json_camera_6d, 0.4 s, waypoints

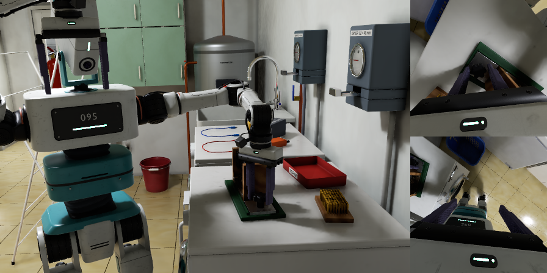R -320 -125 925, 3 97 26, -89 15 -44, 128. L 169 188 1134, 3 97 25, -75 -14 64, 54. Base. Camera 533, -3 -97 -26
{"right": {"position": [-0.320, -0.125, 0.925], "rotation": [0.461, 0.212, -0.862, -0.887, 0.148, -0.438], "gripper": 0.128}, "left": {"position": [0.169, 0.188, 1.134], "rotation": [-0.655, 0.212, -0.725, -0.755, -0.144, 0.640], "gripper": 0.054}, "base": [0.000, 0.000, 0.000]}

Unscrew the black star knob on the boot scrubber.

{"right": {"position": [-0.320, -0.125, 0.925], "rotation": [0.461, 0.212, -0.862, -0.887, 0.148, -0.438], "gripper": 0.128}, "left": {"position": [0.169, 0.188, 1.134], "rotation": [-0.999, 0.019, 0.048, 0.041, -0.258, 0.965], "gripper": 0.054}, "base": [0.000, 0.000, 0.000]}
